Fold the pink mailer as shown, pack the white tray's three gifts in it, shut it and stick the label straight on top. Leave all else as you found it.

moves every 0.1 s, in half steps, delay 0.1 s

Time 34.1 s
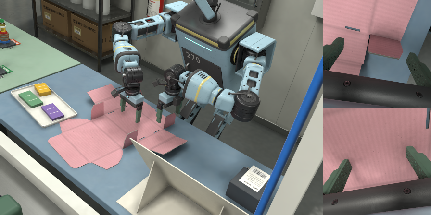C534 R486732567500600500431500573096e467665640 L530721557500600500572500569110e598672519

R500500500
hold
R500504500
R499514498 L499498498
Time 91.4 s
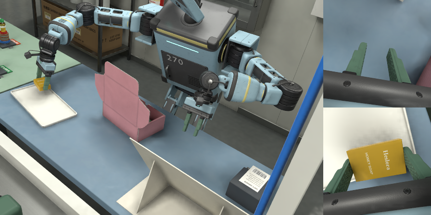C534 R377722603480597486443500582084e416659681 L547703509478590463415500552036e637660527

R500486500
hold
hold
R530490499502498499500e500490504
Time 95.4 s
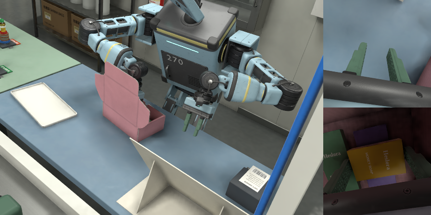C534 R482730567483597483429500571091e431659621 L547703509478590463415500552036e637660527

R501466502 L497494495498506505500
R502434503 L495490491497510511503
R504412507e495448512 L498488488495512512500
R502404512500496500500e497440515 L497488486495514512503
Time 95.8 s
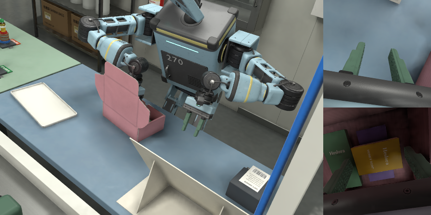C534 R482723568483597483429500571091e431655622 L547702508473589463417498556042e639660527

R495406528498486501500 L495486482495514512500
R485414543496478500500 L495486480494514510504
R479412544495472498500 L493480479494516510500
R472416536494470497496 L494482478496516509506
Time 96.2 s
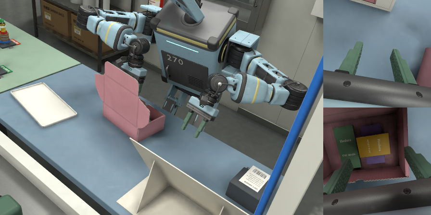C534 R481700575486597478421502561091e426642634 L546699503460584464425493566049e645660530

R465420520492468498500 L496484472496514509500
R460426502490466499500 L496484472496514509500
R453434483489466497500e483494560 L496482472495516507500
R450444469487468498500e489498545 L494482473495516507503
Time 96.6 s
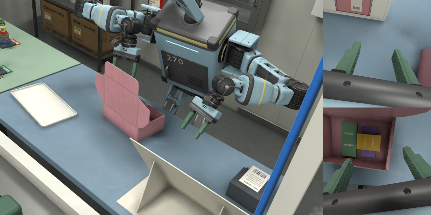C534 R473683578494595469408507539087e421639649 L544695498451580466433490574055e647661531

R451454459487470498500 L495484475497514506500
R456466456487472498500 L499486478496510505500
R466478460490478499500 L499490482497508502500
R474484471493484499500 L498490488498508504500
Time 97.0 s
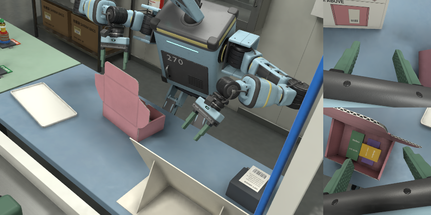C534 R463673570504592460402512517087e419641654 L544692492445577469441490580058e648661532

R488492484496492500500 L499494494
R497498495
hold
hold
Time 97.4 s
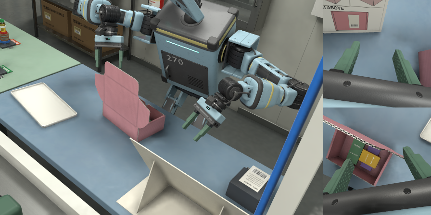C534 R461672567506591458401512512087e419642653 L544690491442576470444490582058e648661532

B499500499
B493501495
B481503486
B466505475
L506494506 B455507467
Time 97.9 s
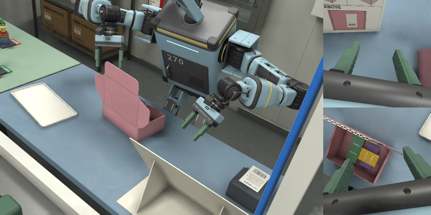C534 R461673573505591459402512515087e424642665 L542691495442576472446490584058e648661535

B447509461
B441510456
B441510456
B444510459
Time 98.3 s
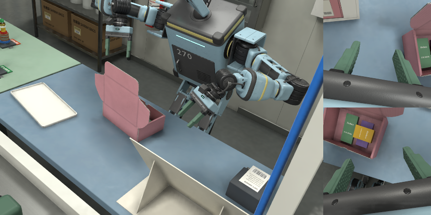C534 R469672605500591458404512527087e444642701 L540691517439576479457490590058e649661543

B450509463
B459507469
B471504478
B485502488
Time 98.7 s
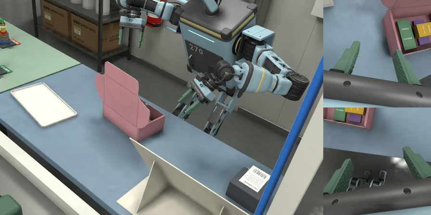C534 R480671631495591458408512537087e462642726 L540690536437576485466490594058e651661549

hold
hold
hold
hold
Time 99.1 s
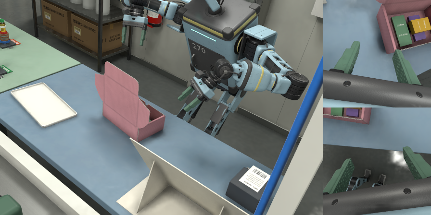C534 R479672633495591458408512538087e463642727 L539691537437576486468490594058e651661549

R502498503
hold
hold
R476494482494490501500 L495488482499510503504
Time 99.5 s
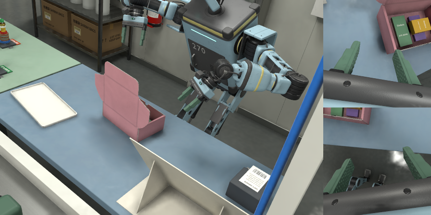C534 R480672633495591458408512538087e463642728 L540690538437576486468490594058e651661549

R453488462489478501500 L488472467497522506509
R441490449485472502500 L485466458495526507500
R437494442483472503494 L482468455497528506504
R435500438481472504500e496518472 L479468459497528506500
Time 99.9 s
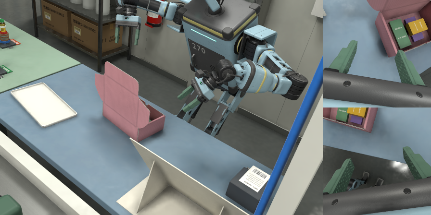C534 R472670626500588452404513524087e462645726 L538686532433573493480491598067e650660549

R437504434481472504500 L477470463496528505504
R444510430482472505500 L473476469495528503500
R450514427481472506500 L467480475496528505506
R457518428479472507500 L461486481498528504500
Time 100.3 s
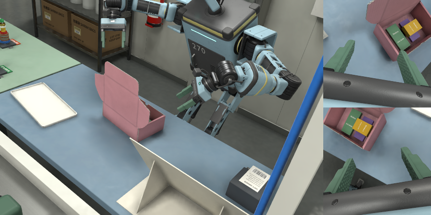C534 R458671612510581442401513501081e462649717 L533679524430571506502494600075e641660547

R463520427479474507500 L456490488497528502500
R471522429481476506500 L454500496497524502500
R482526436485480506500e513518442 L456512500498516501500
R496530445491488505500 L461524504500508500500
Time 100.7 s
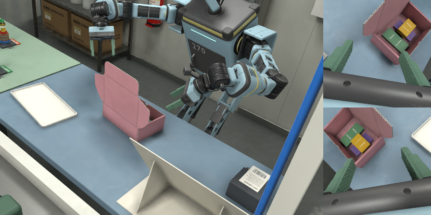C534 R449676595520571433403506477081e464657700 L522678521431570520524496597081e624661547

R507534455497496502500 L468528509
R509532467 L476526507e485502502
R508524477 L482520505
R506514487 L489508504
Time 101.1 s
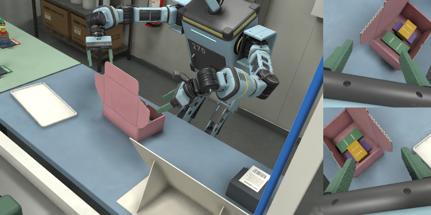C534 R450682586522570432404504474081e466659694 L516683522432570522526495596081e620662548

L497504502
hold
hold
hold
hold
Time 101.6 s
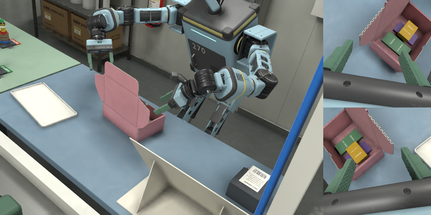C534 R451684585521570432404504474081e466660693 L515684523432570521526496597081e619662548

R506516483498500501500 L484518504498500501500
R515532466497500502500 L468536509
R517542458 L460546511498500501500
R512538461500500500492 L461540508498500501492
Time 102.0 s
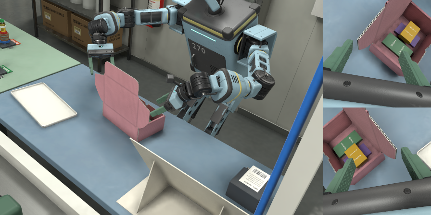C534 R453690579521569431404503474081e468663688 L509690524431569521526497597081e615665548

R510530473 L473528509
R505516485500500500475 L485518506500500500475
R501508497
R501502502500500500465 L500502500500500500465
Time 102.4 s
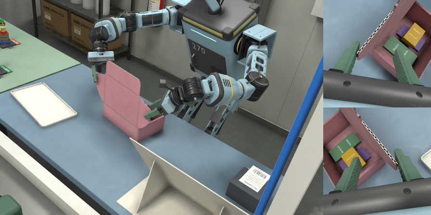C534 R454694575521569431404503474049e471665684 L505695525431569521526497597049e612667549

R498500505 L503500501
R500500504500500500465 L504500500500500500465
R500500504 L506500499
R498500504500504500500 L506500499500496500500
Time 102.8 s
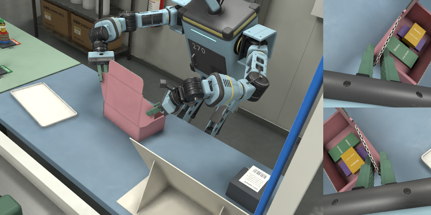C534 R455694575522569431404503473004e470665685 L505695526431569521527497596003e612667549

R495502507501518502500 L509502495499482498500
R502502508500532500500e481484539 L510502501499468498500
R506502510502540499500e482476538 L509502504499460498500
R507502508502542499500 L507502505499458498500
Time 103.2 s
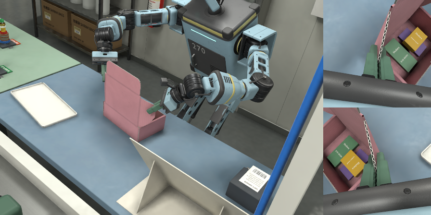C534 R456694576510569429401502487003e468664689 L506695528429569511513498599002e616667548

R507502505502540499500 L505502504499458498500
R506502503502540499500 L505502504499458498500e514480497
R508502502503540498500 L503502505499458498500
R510502501502540499500 L504502507499458498500
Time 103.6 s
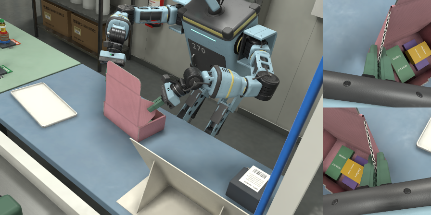C534 R459694576489569429401501517003e467659692 L506695530429569489483498599002e621664547

R513502502501538502500 L505504509497460499500
R514504504498538504500 L503504510494462501500
R515508505494536506500e508496482 L504508511491464508500
R516510505491534508500e508504482 L506510515488464511500
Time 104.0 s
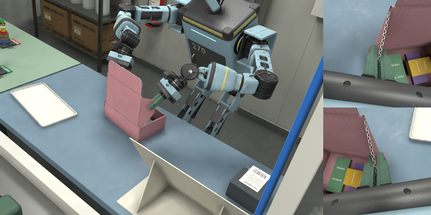C534 R462694576467567433410499544003e468656689 L506695534433567468456500590002e620662547

R518512504489534509500e511510475 L506510515488464511500
R518512504486534508500e514516472 L504512516487466514500
R518514504484530509500e513520474 L504512516488470516500
R517518506481526511500e512526477 L506516515485472518500
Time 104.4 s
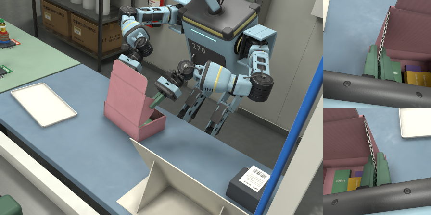C534 R467696577443553438426499567003e471659683 L507697538438554444433500574002e616668548

R518522511478520515500 L509520516480480521500
R519526512476512518500 L512522516476488523500e501538506
R517528513474504519500 L513526515474496524500e508540507
R515530514475500521500 L514528513473498522500e513542506
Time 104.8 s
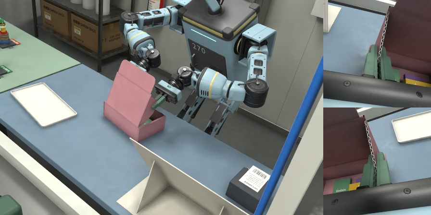C534 R470700580430530435432502574003e473667681 L510701542435531430426497567002e616677550

R512532514476498523500 L513530511473500522500e509542508
R511532512480498521500 L512528509474502519500
R507522508488498511500 L507520505483502510500
hold
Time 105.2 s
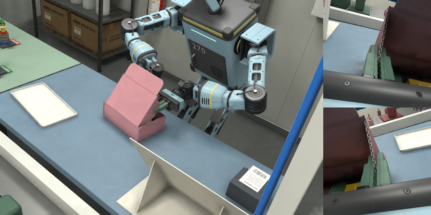C534 R472704582428508431431501573003e474675681 L512706544431509428428497569002e619684551

hold
hold
L500504500498498497521
L504502502498500497500
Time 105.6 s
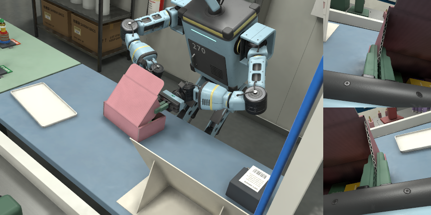C534 R473704582428507431431501573003e474676681 L512706544431508428428497569002e619685552

L516500516
L529496532
L541494544e515500498
L546490545500502496500
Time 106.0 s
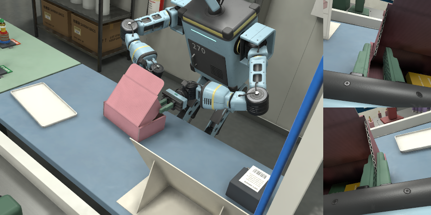C534 R472704582428507431431502573002e474676681 L517705549431508428428499569023e621685551

L539480528499510487500
L530472504498516476500
L526466492497520470500
L525464491497522470500
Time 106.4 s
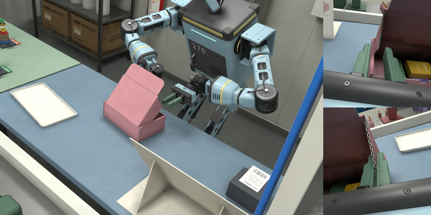C534 R472704582428507431431502573002e474676681 L526700553426519436437511577023e633677549

L523464492497522470500
L521464493498520469500e546436497
L518462495498520469500e541438500
L510464494497520470505e535448501
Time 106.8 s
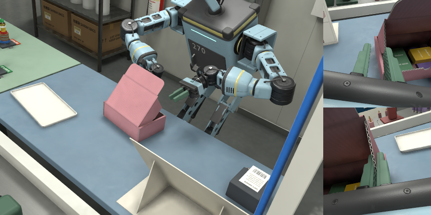C534 R472704582428507431431502573002e474676681 L530693552422533446452524584023e641667548

L504462495497522470500e520448503
L500462496498522469500
L494458497498520469500
L487458501498520469504
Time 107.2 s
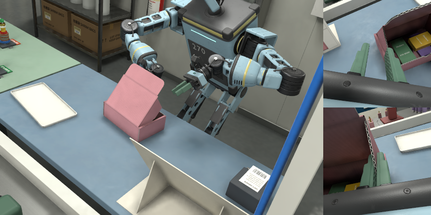C534 R473704582428507431431502573002e474676681 L531684551424549458473535590028e646656548

L482460501498522469500
L479456500498522469503
L479458500497522470500
L478460501497522470505
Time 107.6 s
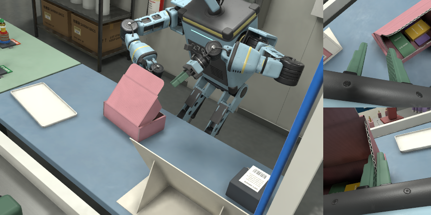C534 R472704582428507431431502573002e474676681 L527673551432567469499541591035e639643549

L474464503497522470500
L468468504498520469505e437454511
L462476506498520469500
L453482506497522470508
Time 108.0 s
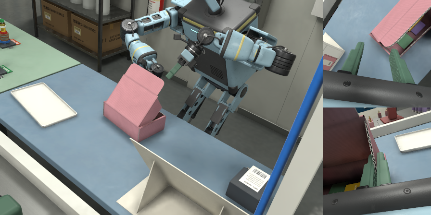C534 R472704582428507431431502573002e474676681 L520666552445581478523540588045e626634551

L443496509497522470500
L433500512497522470508
L426508515495520471500
L426512515495520471505
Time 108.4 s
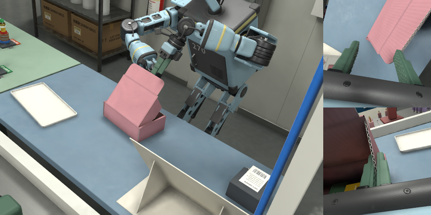C534 R473704582428507431431502573002e474676681 L508665554460590483544535583061e610631555

L432518513497522470500
L443522509497520470500
L461530508497518474500
L477530504495514480500
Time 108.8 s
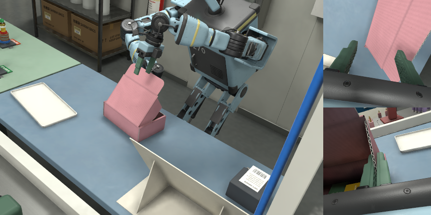C534 R472704582428507431431502573002e474676681 L494671558481597486565523572066e581632569

L490520499498508488500
hold
L499500498
hold
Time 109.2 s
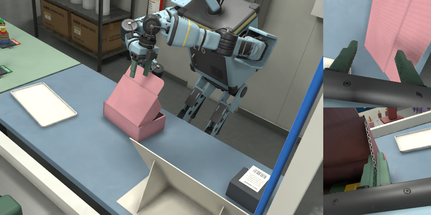C534 R472704582428507431431502573002e474676681 L493673557486598485569520570066e576633572

hold
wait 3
L497500499
hold
hold
